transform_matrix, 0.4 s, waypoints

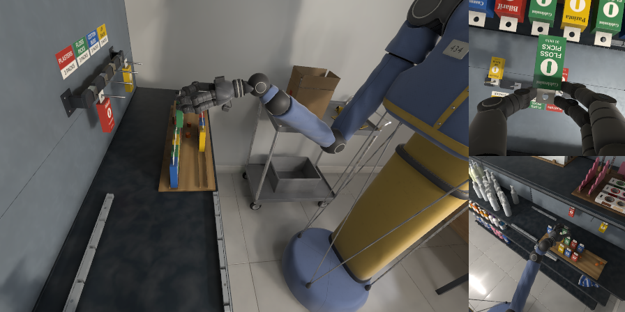R 922 -263 246, 96 -13 -26, 11 99 -9, 34, tips 0 -29 176, 15 32 178, -15 23 177. Base. Camera 974 444 583, -29 -73 -63, -96 25 14
matrix: -0.269 0.112 0.957 0.922 -0.059 0.989 -0.132 -0.263 -0.961 -0.092 -0.260 0.246; gripper: 0.034; thumb: 0.000 -0.029 0.176; index: 0.015 0.032 0.178; middle: -0.015 0.023 0.177
base: 0.000 0.000 0.000

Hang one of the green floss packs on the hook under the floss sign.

matrix: -0.266 0.106 0.958 1.077 -0.041 0.992 -0.121 -0.313 -0.963 -0.071 -0.260 0.262; gripper: 0.020; thumb: 0.000 -0.023 0.175; index: 0.015 0.024 0.176
